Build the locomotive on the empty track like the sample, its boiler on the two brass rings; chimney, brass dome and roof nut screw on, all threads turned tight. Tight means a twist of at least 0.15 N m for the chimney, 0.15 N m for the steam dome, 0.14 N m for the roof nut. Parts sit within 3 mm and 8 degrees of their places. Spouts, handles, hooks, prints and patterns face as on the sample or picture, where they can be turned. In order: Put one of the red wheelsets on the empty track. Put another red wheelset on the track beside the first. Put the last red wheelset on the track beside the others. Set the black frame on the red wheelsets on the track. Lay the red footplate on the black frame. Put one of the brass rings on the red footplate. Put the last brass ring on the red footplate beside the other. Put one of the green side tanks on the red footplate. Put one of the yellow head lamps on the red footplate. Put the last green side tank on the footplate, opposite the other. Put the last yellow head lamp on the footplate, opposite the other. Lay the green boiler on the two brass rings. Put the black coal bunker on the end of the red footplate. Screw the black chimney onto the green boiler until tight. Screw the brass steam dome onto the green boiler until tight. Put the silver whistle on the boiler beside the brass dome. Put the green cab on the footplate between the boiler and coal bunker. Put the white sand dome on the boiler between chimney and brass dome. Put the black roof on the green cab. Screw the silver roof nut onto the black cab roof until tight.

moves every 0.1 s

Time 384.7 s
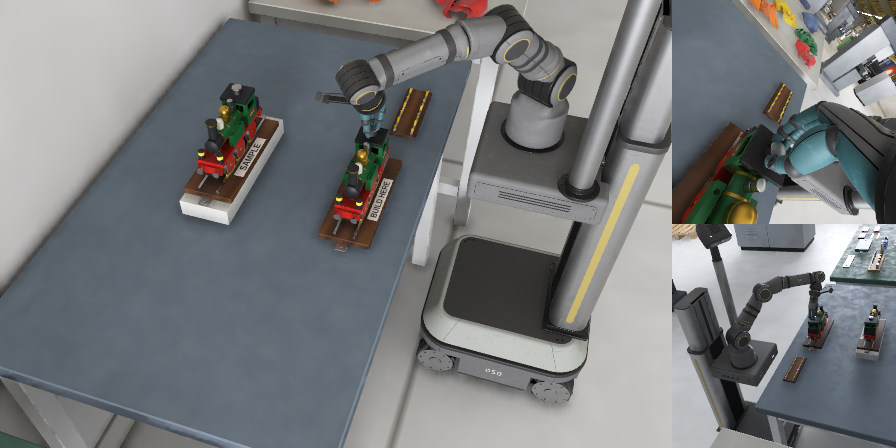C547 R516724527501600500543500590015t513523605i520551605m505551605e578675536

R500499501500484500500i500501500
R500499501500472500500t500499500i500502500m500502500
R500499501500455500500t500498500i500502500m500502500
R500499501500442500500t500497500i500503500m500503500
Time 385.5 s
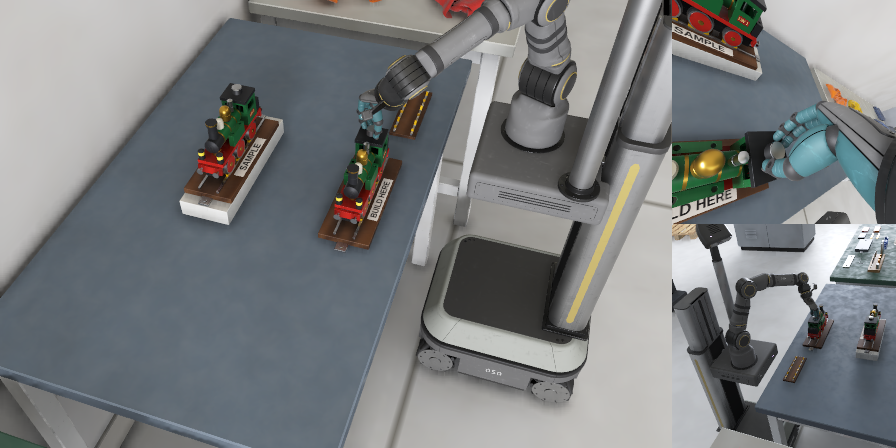C547 R516724527501600500448500585026t513518605i520556605m505557605e596660548

R501499500500429500500
R501499500499429501500
R501499500499432501500
R500499500499436501500t499501500
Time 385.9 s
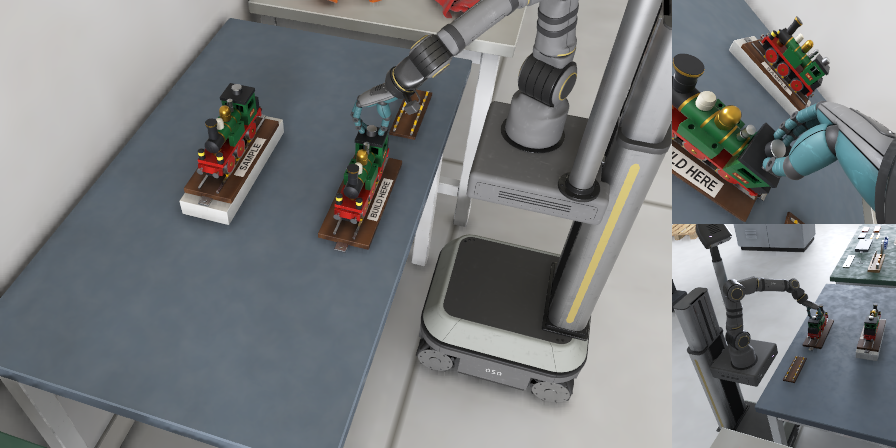C547 R516724527502600500403501524026t513520605i520558605m505558605e607655561

R499499501500441501500
R499499502500445501500
R498499502500447501500
R498498502499447501500
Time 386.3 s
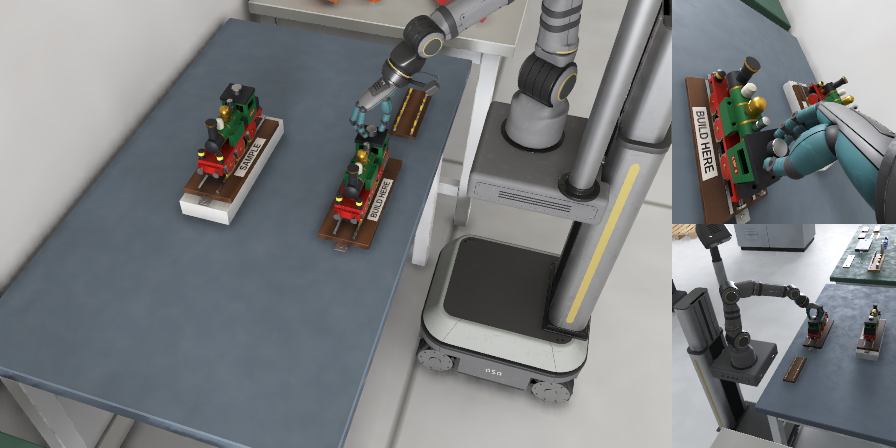C547 R517724527502600501407502463025t513520605i520558605m505558605e609655566

R498498501499445501500
R498497500498442501500
R498497499498436502500e463509473
R498498498498432501500
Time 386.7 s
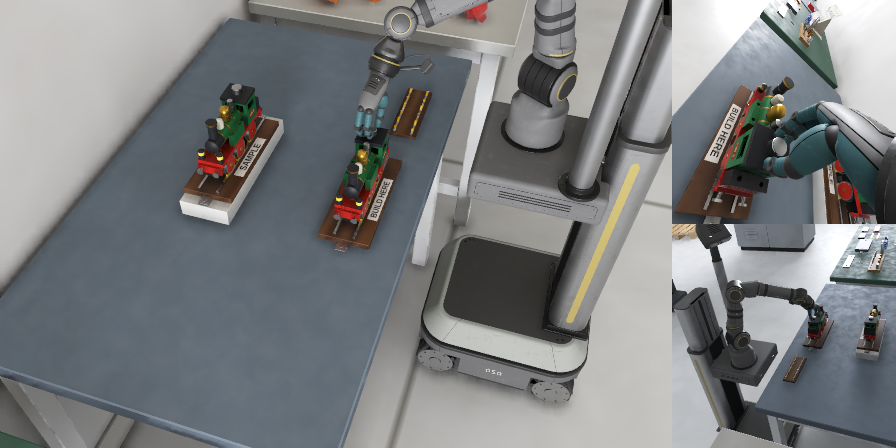C547 R516724527502600502445502417025t512520605i520558605m505558605e602656561

R499498498498429501500
R499499499498428501500
R500500500498428500500
R501500501498428499500
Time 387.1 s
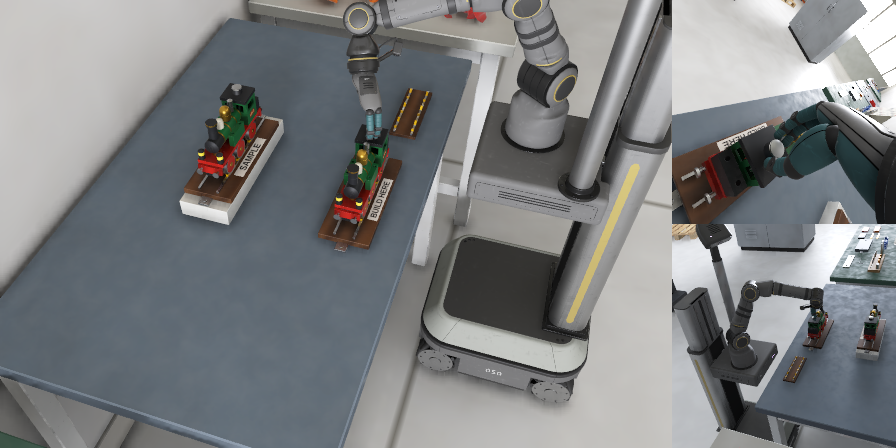C547 R516723526499600501519501402025t512520605i520558605m505558605e585663552

R501500502499429499500
R501500502499434499500
R501499502500448499500
R501500501500461499500
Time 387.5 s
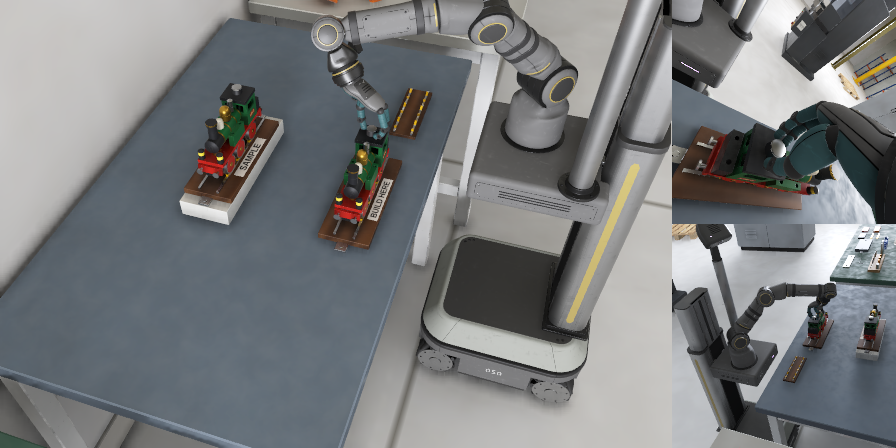C547 R516724526500600500580500440025t512520605i520558605m505558605e571674549

R501500501500471499500e483515508
R500499501500480500500e487509514
hold
hold
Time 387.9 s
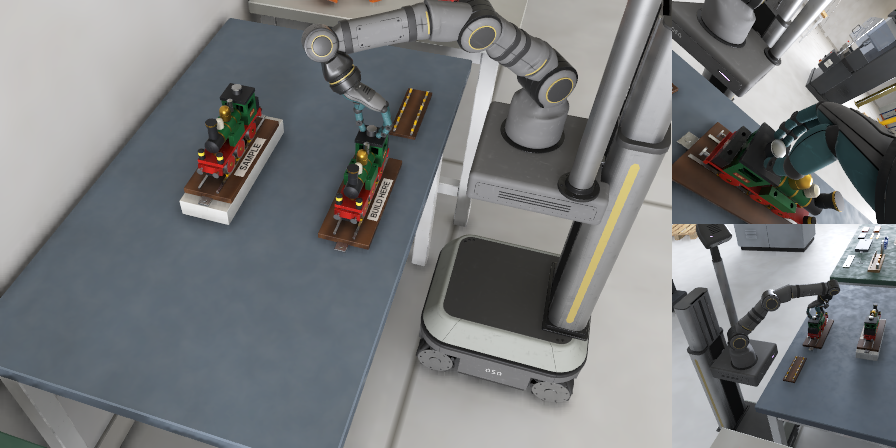C547 R516724527500600500593500463025t512520605i520558605m505558605e566678551

hold
hold
hold
R501500501500501500500t500506500i500496500m500496500
R501500501500503500500i500495500m500495500
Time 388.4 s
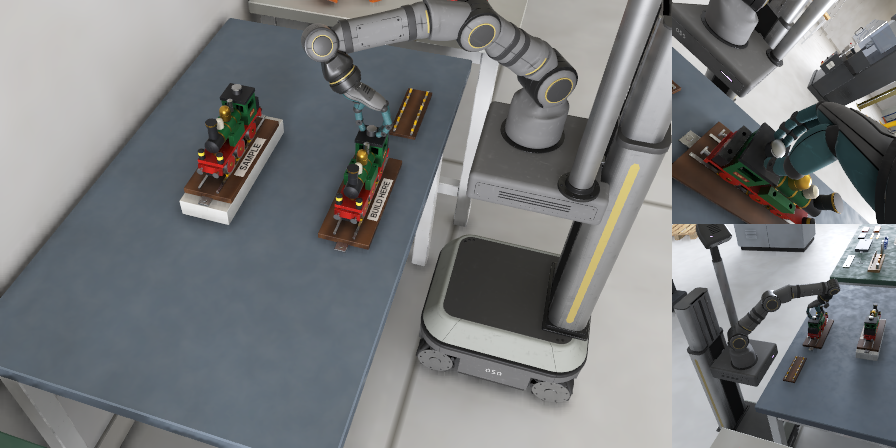C547 R516723526500600500593500464023t512521605i520558605m505557605e566678552

R500499501500504500500t500506500m500495500
R500499501499504500500t500501500i500495500m500495500
R500499501499504500500i500495500m500499500
R500499501500505500500t501506498i500499499m500498499
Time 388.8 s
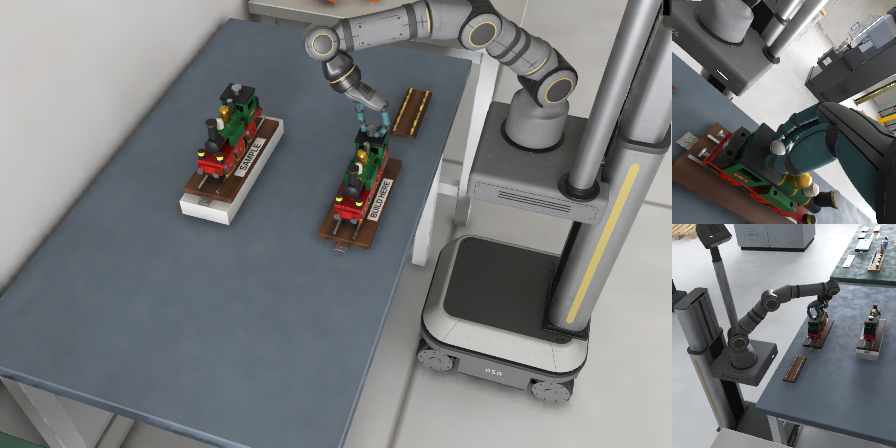C547 R516723526500600500592500460017t512523605i520553606m505553606e567677552

R500500501500505500500t501512497i499497499m500497498
R500500501500507500500t501515496i499496498m500495498
R500499501500516500500i499495498m500495498
R500499501500528500500i499494498m500494498
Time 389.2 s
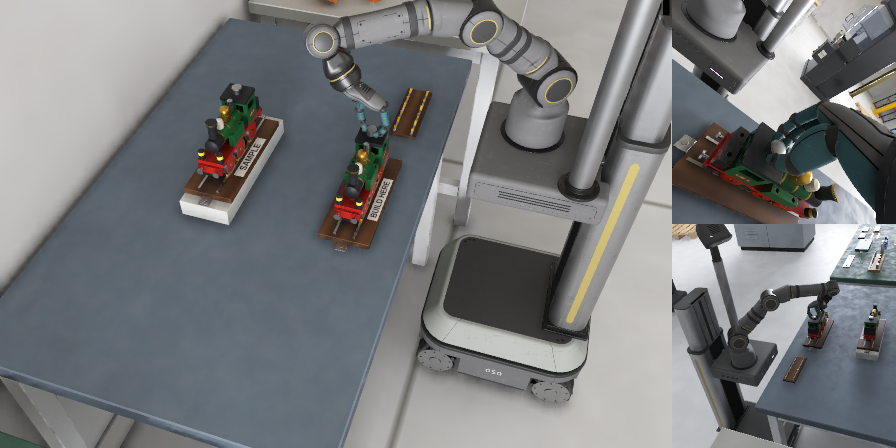C547 R516723526500600500588500452015t512526605i520553605m505553605e568676553

R501499500500544500500t502513496
R501499500500557500500
R500499500500565500500t502514496
R500499500499568500500
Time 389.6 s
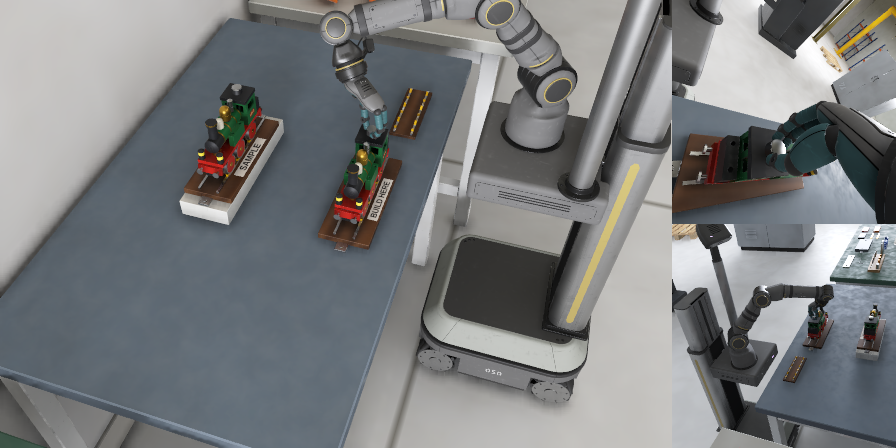C547 R516724526500600501551501414014t512525605i520553605m506552605e577667557

R500499501499569500500t502515495
R500499501499570500500
R500499500500570500500
R500499500500570500500
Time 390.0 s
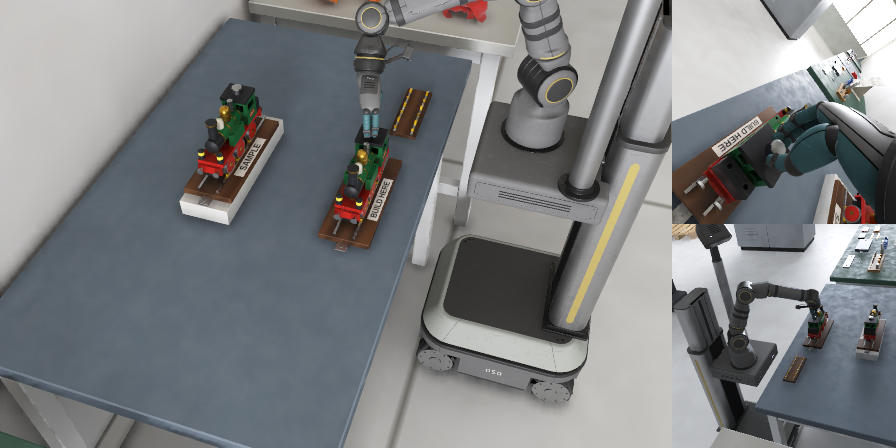C547 R516724527501600501477501403014t512526605i520553605m506552605e594658561

R500499500500567500500
R500499501500563501500
R500499500500558501500
R499499500500555501500
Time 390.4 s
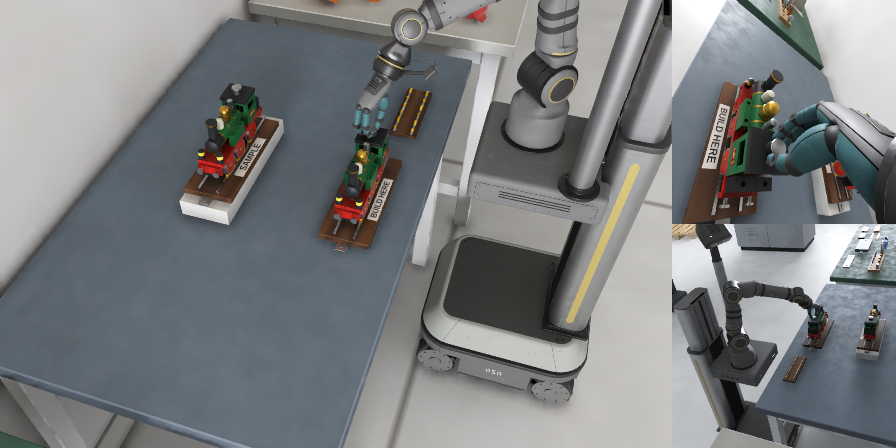C547 R516724527502600501424502436014t512526604i520553605m506553605e608655564

R499499500500553501500t503514496i499493498m499492497
R499499500500554501500
R498499500501557502500
R498499500501561502500
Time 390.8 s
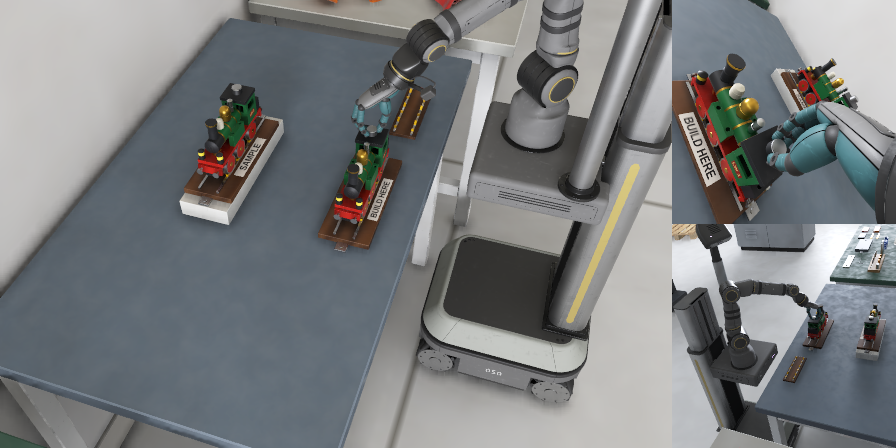C547 R517724527503600499400503497014t512527604i521553605m505553605e609655563

R497499501502566502500
R498498501502569502500
R498498501502570501500
R498499501502571501500e454519464
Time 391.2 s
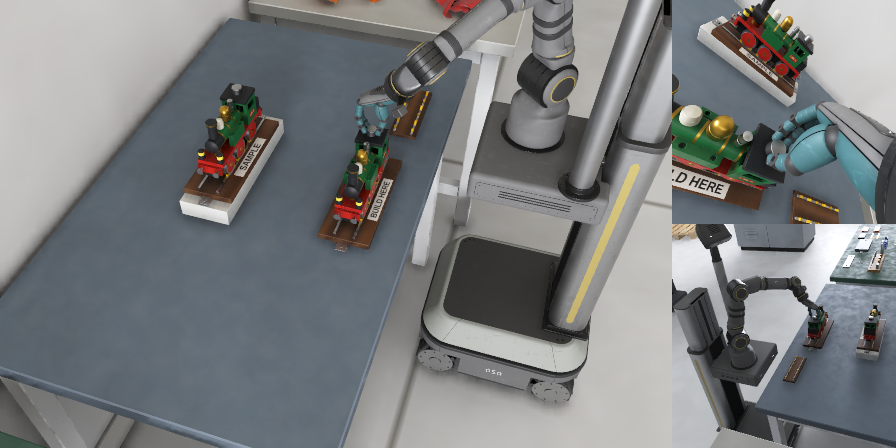C547 R516724526501600498423502564014t512526605i521553605m505553605e600657557

R499499501502571500500
R499499501502571500500
R500499501502571500500
R500499502502565499500
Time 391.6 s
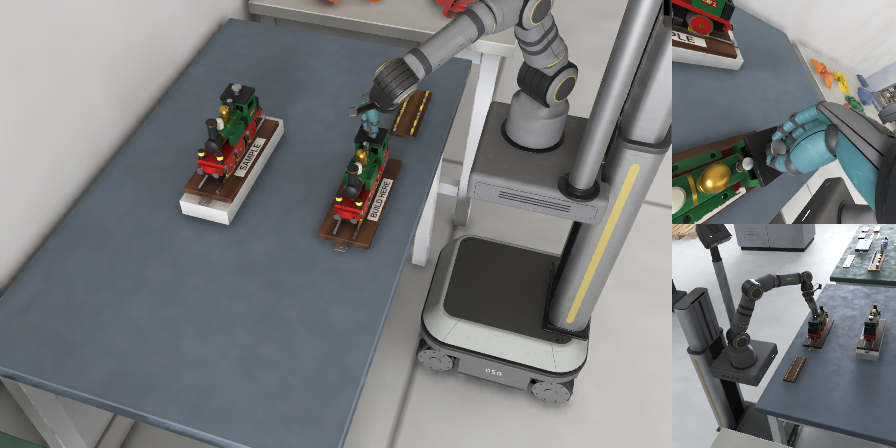C547 R516724526500600498489502599014t512526605i521553605m505553605e585665546

R500499502501557499500t504514495m500493497
R500499502501541499500
R500499502501524499500
hold
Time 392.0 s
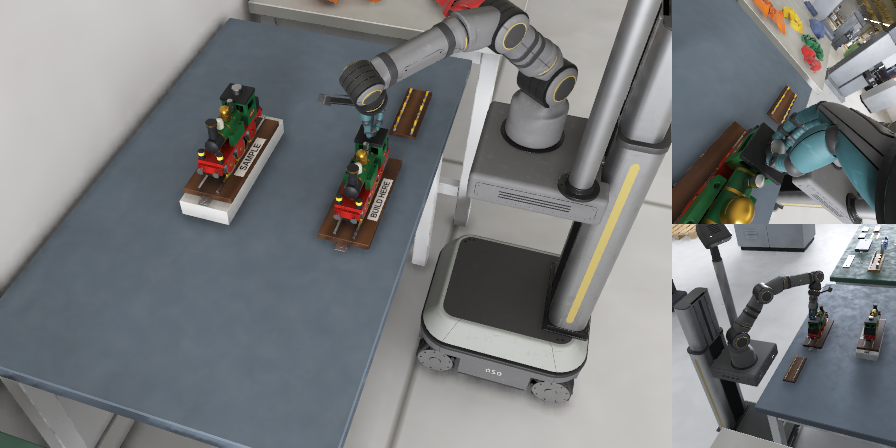C547 R516724526500600499537501593014t513526604i521553605m505552605e576673541

hold
hold
hold
R500499502500499500500t502510497i499495498m500496498
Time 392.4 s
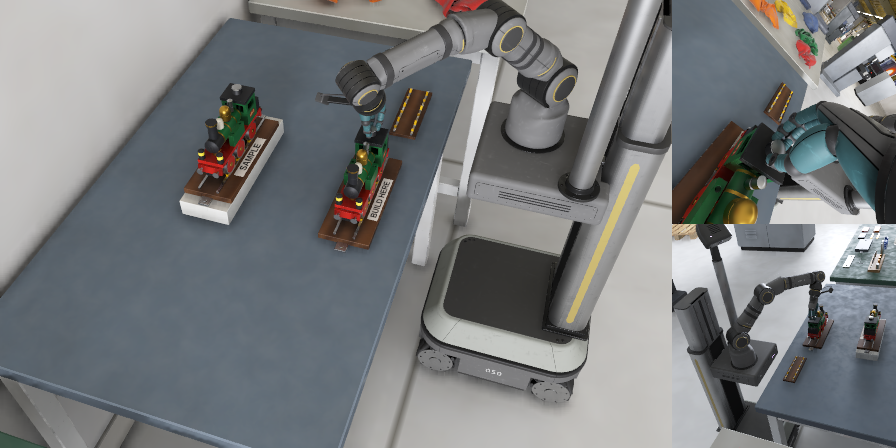C547 R516724526500600500543500590014t513526604i521553605m505552605e575674541

R500499502500495500500t501503500i500499500m500499500
R500499501500484500500t500499500i500501500m500501500
R500499501500471500500t500499500i500502500m500502500
R500499501500455500500t500499500i500502500m500502500
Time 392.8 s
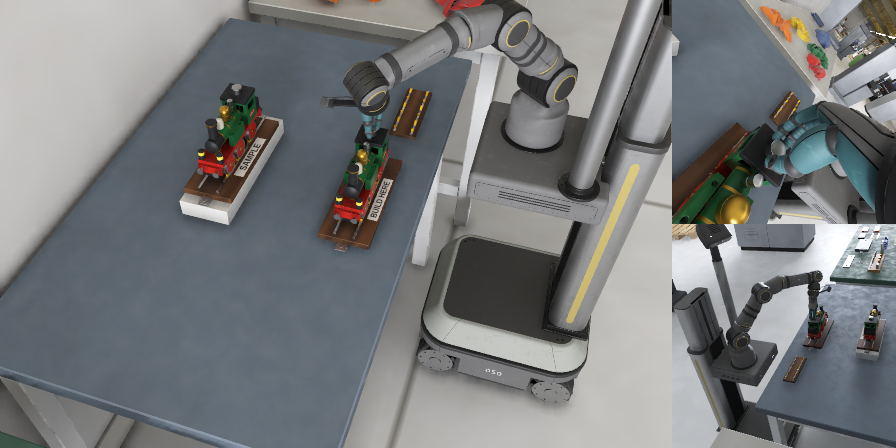C547 R516724527500600500525500597018t513523605i521554605m505554605e577672542

R499499501500443500500t500498500i500503500m500503500
R500499501500434500500t500497499i500503500m500503500
R500499501500430500500
R501499500500429500500t500498500m500502500
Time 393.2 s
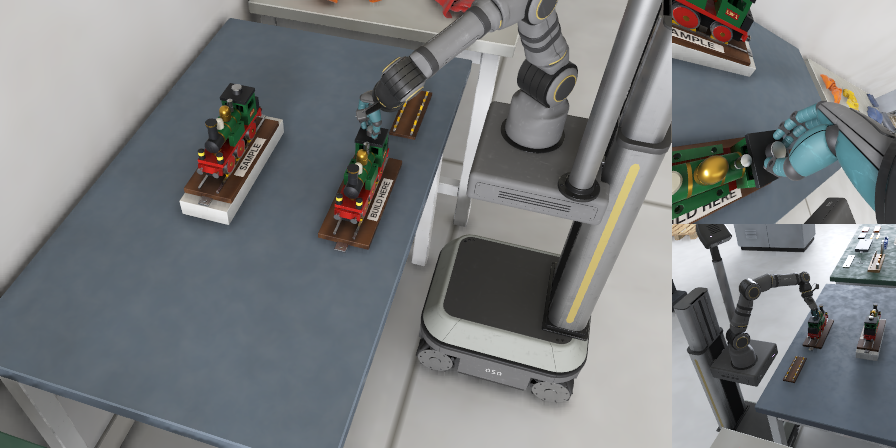C547 R516724527501600499456501590024t513520604i521557605m505557605e590662549

R501499500500429500500t500499500i500501500
R501500500500429500500
R501500501500430501500i499501500m501501500
R501500501499433501500
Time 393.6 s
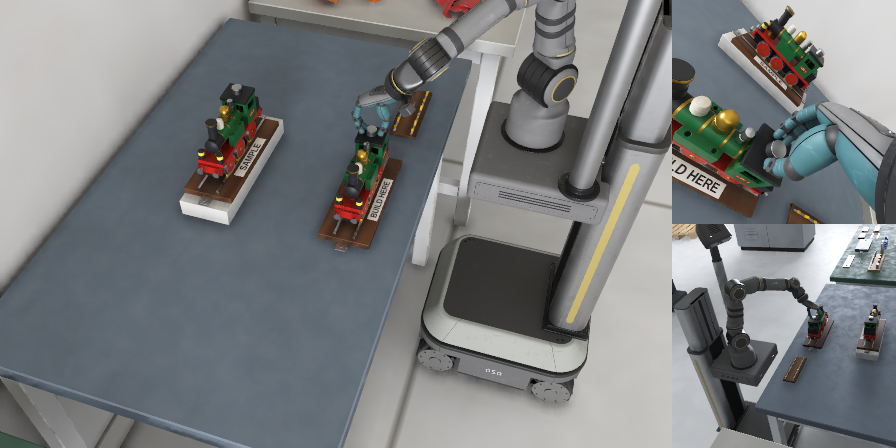C547 R516724526502600500406502534026t513520604i520558605m505558605e604656559

R500499501499437501500
R499498501499441501500
R498498501499444501500
R497498502499446502500
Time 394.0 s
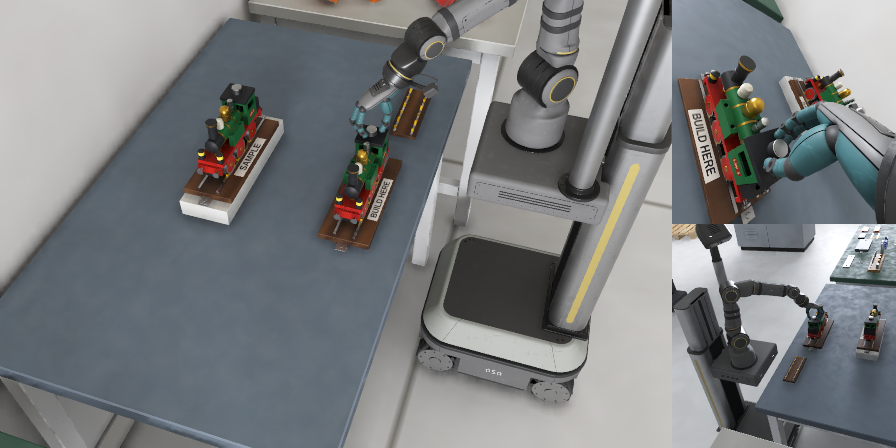C547 R517724526502600500405502470026t513520604i520558605m506559605e610655564

R498498502499445502500
R498498500499442502500
R498498499499438502500
R498498499498433502500
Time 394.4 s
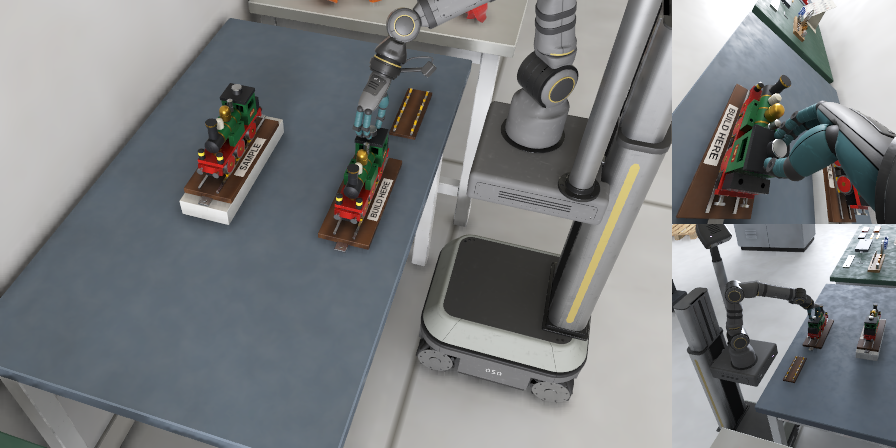C547 R516724527502600501440502420026t513520604i520558605m506559605e604656563

R498498499498430501500
R499498500498428501500
R500499500498428500500
R501500501498428500500
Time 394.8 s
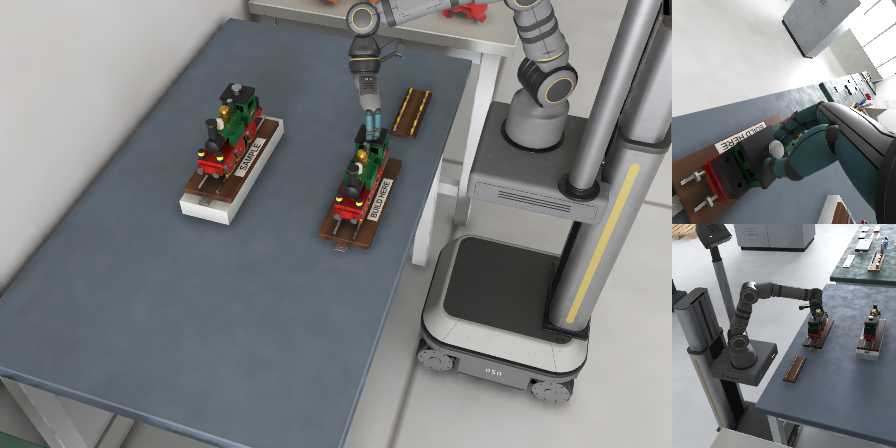C547 R516723526500600501514501401026t513520604i520558605m506559605e588661560

R501500501499429499500e446535485
R501500502499429499500
R501500501500434499500
R501500501500442500500
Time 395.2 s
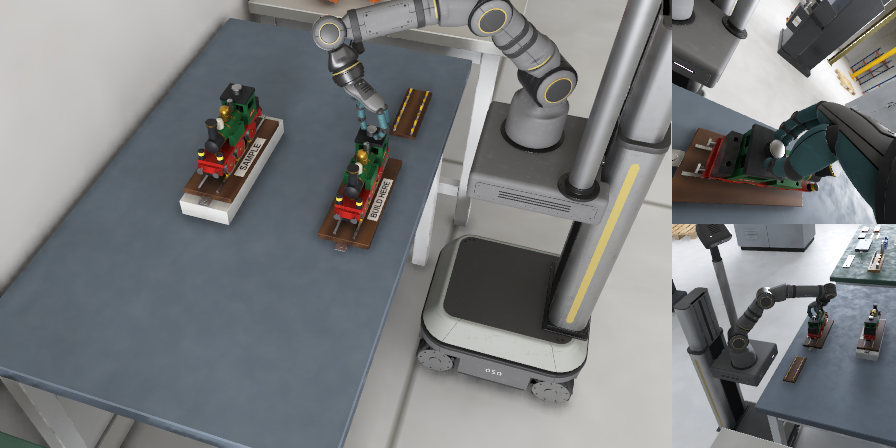C547 R516724526500600500578500438026t513520604i520558605m506559605e571672555

R501499501500457500500
R500499501500474500500
hold
hold
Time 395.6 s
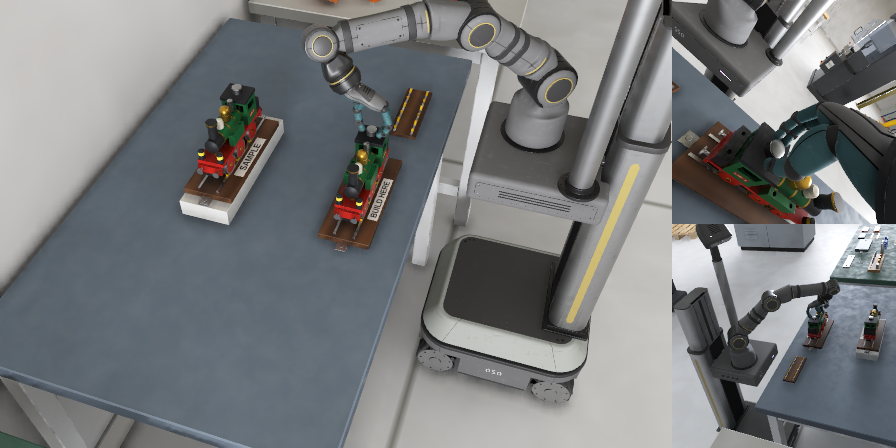C547 R516724526500600500593500464026t513520604i520558605m506559605e566678552

hold
hold
R501499501500502500500t500502500i500498500m500497500
R501499501500503500500t500504500i500496500m500495500
R500499502500504500500t500504500
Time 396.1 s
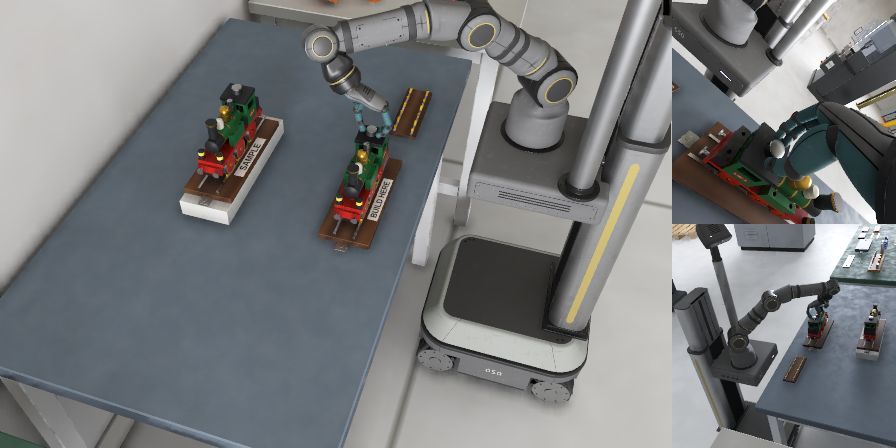C547 R516724526500600500593500463022t513521604i520557605m506556605e566678552

R500500502499504500500t500504500i500496500m500495500
R500500501499504500500t500499500i500496500m500495500
R500500501500505500500i500496500m500497500
R500499501500505500500t501503499i500500499m500499499
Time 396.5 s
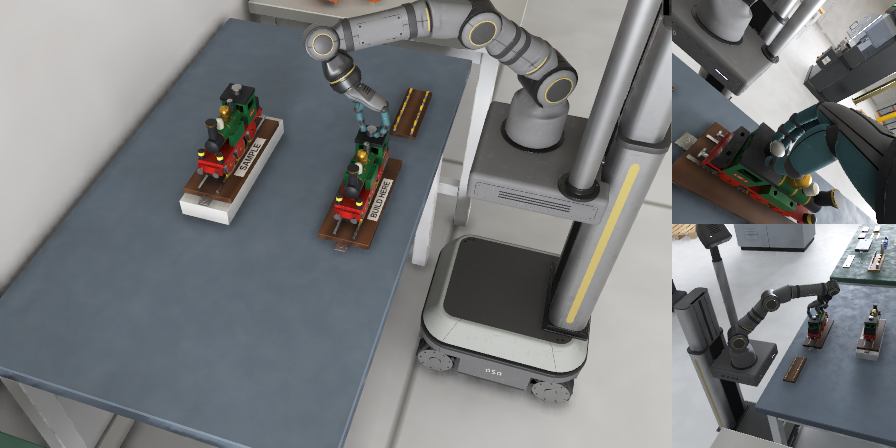C547 R516724526500600500591500459018t512522604i520553605m506552606e567677553

R500499501500507500500t501509498i500498499m499497498
R500499501500516500500t501514496i499496498m499494497
R500499501500528500500t501512497i499494498
R500499501500544500500
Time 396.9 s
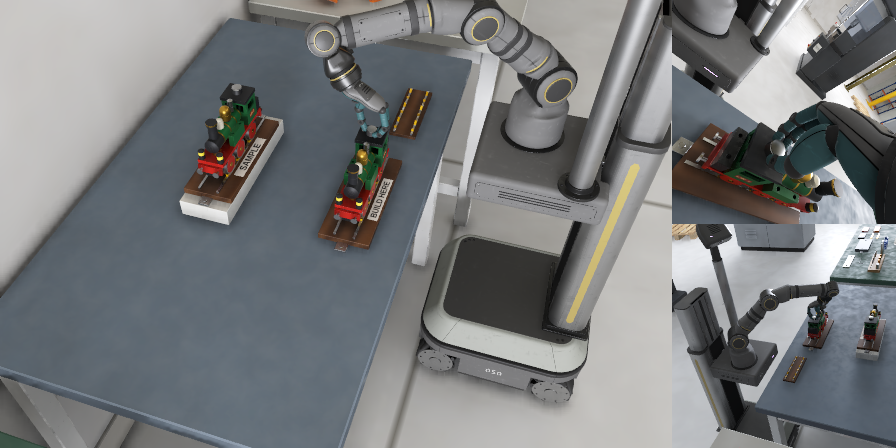C547 R516724526500600500586500449015t512525604i520553605m505552605e569675554

R500499501500557500500
R500499501500565500500
R500499501500569500500
R500499501499570500500
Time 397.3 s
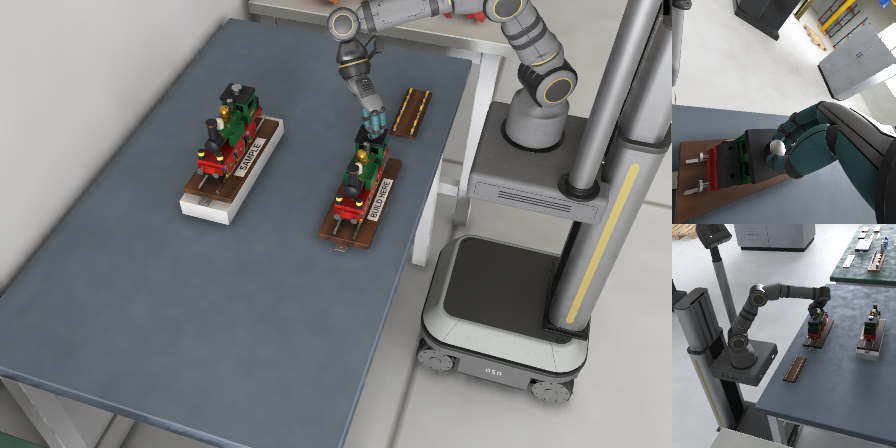C547 R516724526500600501534501406015t512525604i520553604m505551605e581665559

R500499501499570500500
R500499501499570500500
R500499501500569500500
R500499501500566500500
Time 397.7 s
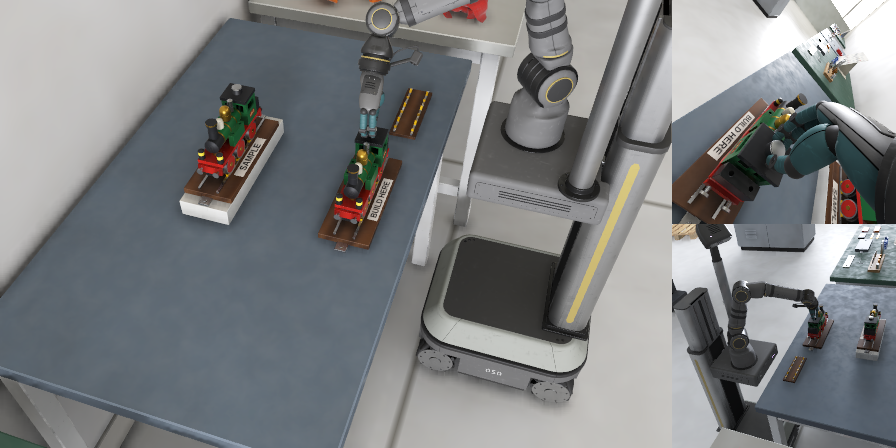C547 R516724526501600501459501409015t512524604i520552604m505551605e598657562

R500500501500563500500
R500500501500559501500
R500499500500555501500
R500499499500553501500
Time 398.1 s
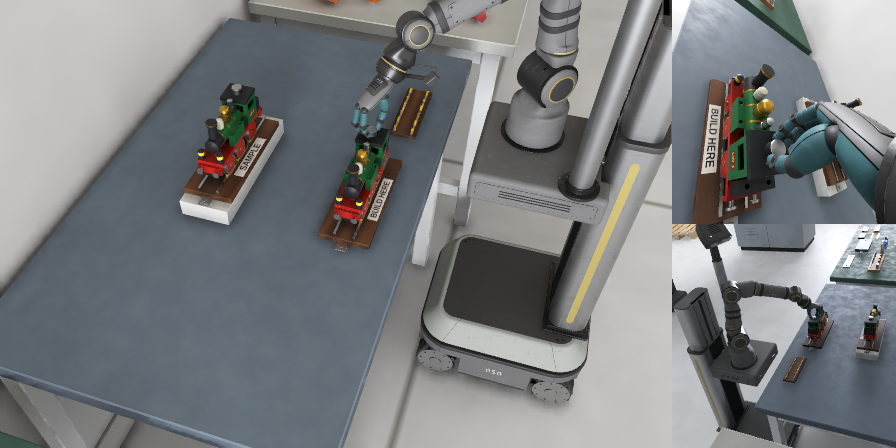C547 R516724527502600500411502454014t512525604i520553604m505552605e609655564

R499499500500554501500
R498499500501557502500
R497499500501561502500
R497499501502566502500
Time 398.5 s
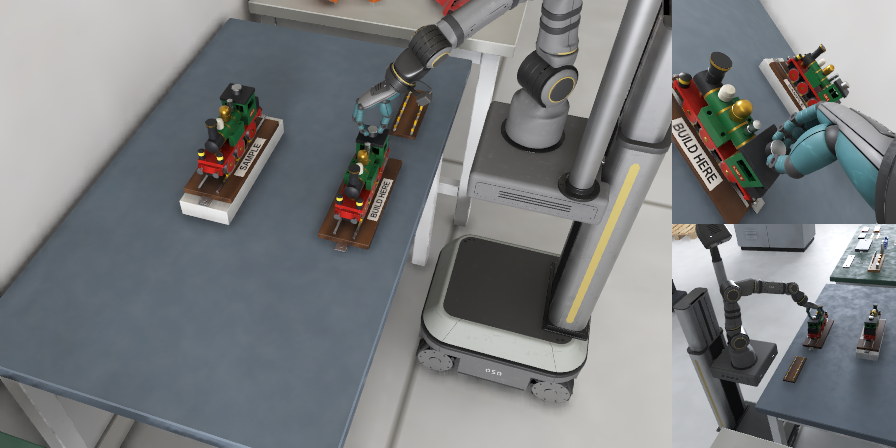C547 R517724526502600499401502513014t511525604i520553604m505552605e608655562

R497499501502569501500
R498499501502570501500e457514467
R499499501502571501500
R500499501502571500500
